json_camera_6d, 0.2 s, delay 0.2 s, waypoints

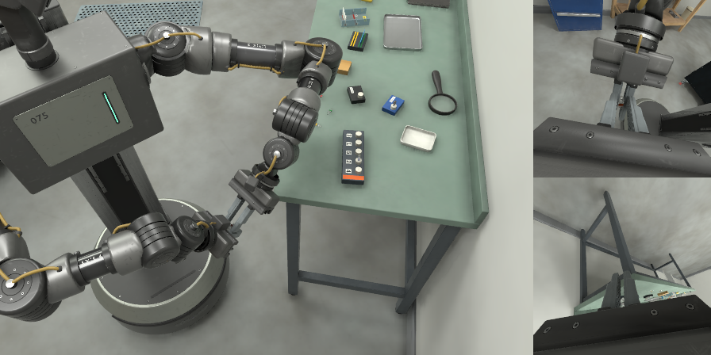R -79 132 1072, 46 3 89, -69 -61 38, 7. L -82 109 1032, -55 79 26, -70 -61 38, 18. Camera 1811, -5 -58 -81
{"right": {"position": [-0.079, 0.132, 1.072], "rotation": [-0.555, 0.790, 0.259, -0.693, -0.612, 0.381], "gripper": 0.007}, "left": {"position": [-0.082, 0.109, 1.032], "rotation": [-0.457, -0.033, -0.889, -0.695, -0.610, 0.380], "gripper": 0.018}}

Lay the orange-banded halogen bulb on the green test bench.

{"right": {"position": [-0.079, 0.131, 1.072], "rotation": [-0.561, 0.789, 0.251, -0.690, -0.613, 0.385], "gripper": 0.000}, "left": {"position": [-0.084, 0.112, 1.033], "rotation": [-0.453, -0.031, -0.891, -0.703, -0.603, 0.378], "gripper": 0.018}}
